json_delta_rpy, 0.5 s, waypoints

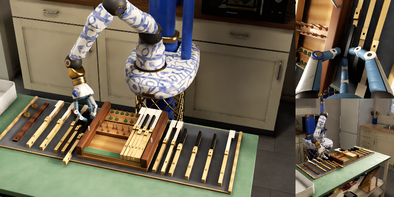R 452 -161 52, 41 41 -81, -23 -82 -53, 25, tips 0 -20 146, 17 10 147, -19 10 147. Base. Camera 1909 507 1197, -80 -23 -55, -27 96 1

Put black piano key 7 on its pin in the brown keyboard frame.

{"arm": {"position": {"x": 64.5, "y": -0.7, "z": 0.3}, "rotation": {"roll": -0.1, "pitch": -0.3, "yaw": -0.2}, "thumb": {"thumb_x": 0.0, "thumb_y": -0.4, "thumb_z": 0.7}, "index": {"index_x": 0.0, "index_y": 0.2, "index_z": 0.1}, "middle": {"middle_x": 0.6, "middle_y": -0.2, "middle_z": -0.2}}, "base": {"forward": 0.1, "left": 0.0, "turn_left": 0.0}}
